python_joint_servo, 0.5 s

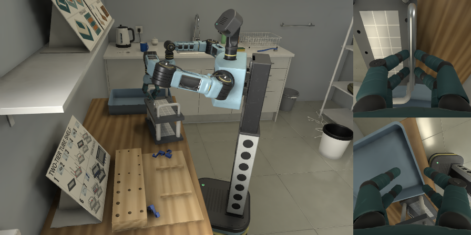R joints 94 67 -90 99 -88 93 32, 477 -340 213, 0 0 -100, -100 0 0, 39, tips 18 -28 131, 19 28 131, -19 27 131, -19 -28 131. L joints 109 31 -101 98 -74 87 96, 464 91 252, 0 1 -100, 86 52 0, 5, tips 19 10 130, 19 -11 131, -19 -11 131, -19 11 131. Torso joints 720. Base. Camera 13 1340 859, 20 -85 -49, -97 -24 2
right.servo_j([1.642, 1.169, -1.575, 1.730, -1.531, 1.625, 0.558])
right.gripper.move(0.039)
right.move_thumb(0.018, -0.028, 0.131)
right.move_index(0.019, 0.028, 0.131)
right.move_middle(-0.019, 0.027, 0.131)
right.move_ring(-0.019, -0.028, 0.131)
left.servo_j([1.903, 0.541, -1.770, 1.710, -1.298, 1.519, 1.675])
left.gripper.move(0.005)
left.move_thumb(0.019, 0.010, 0.130)
left.move_index(0.019, -0.011, 0.131)
left.move_middle(-0.019, -0.011, 0.131)
left.move_ring(-0.019, 0.011, 0.131)
torso.move(0.720)
base.move(0.000, 0.000, 0.000)

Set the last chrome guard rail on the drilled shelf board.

right.servo_j([1.642, 1.171, -1.575, 1.730, -1.530, 1.624, 0.557])
right.move_middle(-0.019, 0.028, 0.131)
left.servo_j([1.861, 0.485, -1.784, 1.698, -1.325, 1.471, 1.717])
left.gripper.move(0.000)
left.move_thumb(0.019, -0.004, 0.123)
left.move_index(0.019, 0.014, 0.117)
left.move_middle(-0.019, 0.012, 0.118)
left.move_ring(-0.019, -0.012, 0.118)
